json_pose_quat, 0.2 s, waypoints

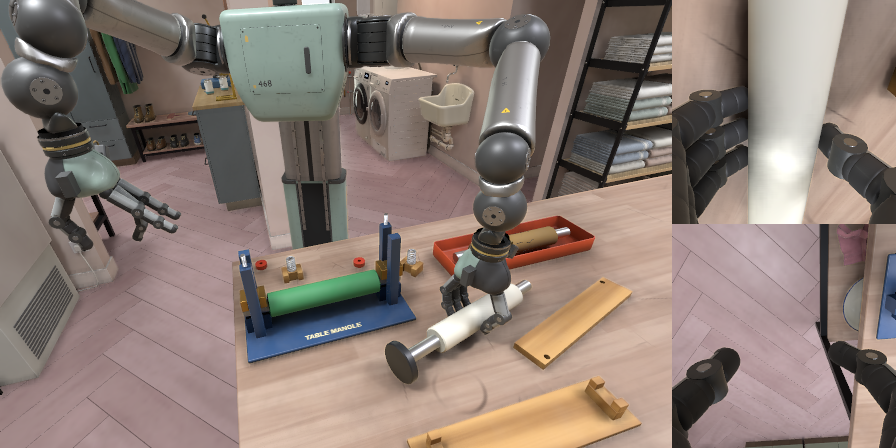R 631 -199 245, -1 0 -100, -36 93 0, 60, tips 0 -40 145, 23 101 131, 0 38 147, -23 101 131. L 567 421 34, 2 -4 -100, 77 64 0, 41, tips 0 30 144, 23 -29 146, 0 -29 147, -23 -29 146. Base. Camera 1071 243 544, -85 -12 -52, -11 99 -5
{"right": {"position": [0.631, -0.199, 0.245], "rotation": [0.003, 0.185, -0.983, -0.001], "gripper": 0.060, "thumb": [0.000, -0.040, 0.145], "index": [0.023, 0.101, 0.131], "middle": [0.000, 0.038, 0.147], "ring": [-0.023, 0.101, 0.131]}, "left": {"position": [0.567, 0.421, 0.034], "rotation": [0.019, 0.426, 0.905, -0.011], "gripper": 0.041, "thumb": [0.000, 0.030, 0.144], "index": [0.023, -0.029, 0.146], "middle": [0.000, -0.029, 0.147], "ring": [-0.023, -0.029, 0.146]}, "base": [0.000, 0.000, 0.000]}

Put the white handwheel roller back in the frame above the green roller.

{"right": {"gripper": 0.061, "index": [0.023, 0.103, 0.129], "ring": [-0.023, 0.103, 0.129]}, "left": {"position": [0.566, 0.416, 0.099], "rotation": [0.020, 0.429, 0.903, -0.006], "gripper": 0.026, "thumb": [0.000, -0.001, 0.132], "index": [0.023, -0.011, 0.141], "middle": [0.000, -0.010, 0.142], "ring": [-0.023, -0.010, 0.141]}}
